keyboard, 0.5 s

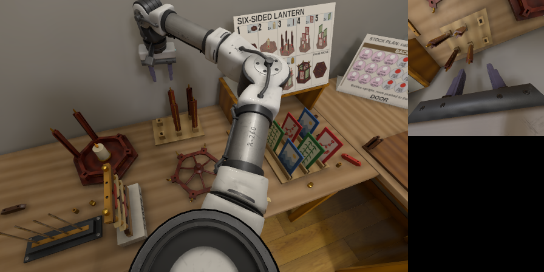R -152 417 601, -3 99 13, -99 0 -16, 49. Base. Head 0 52. Camera 679, 0 79 62, 100 0 0

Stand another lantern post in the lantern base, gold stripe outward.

> d15 f20 w8 q4
